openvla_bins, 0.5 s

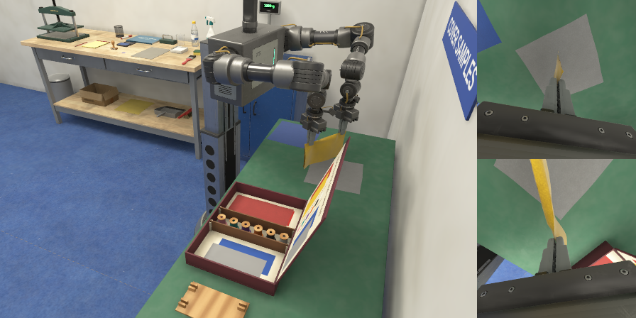R 312 -73 1458, -1 83 56, 53 48 -70, 2. L 474 -127 1541, -1 83 55, 52 47 -71, 2. Base. Camera 1752, 0 -83 -56

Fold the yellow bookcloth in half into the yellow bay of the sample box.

128 128 128 128 128 128 11 128 128 128 128 128 128 11 128 128 63
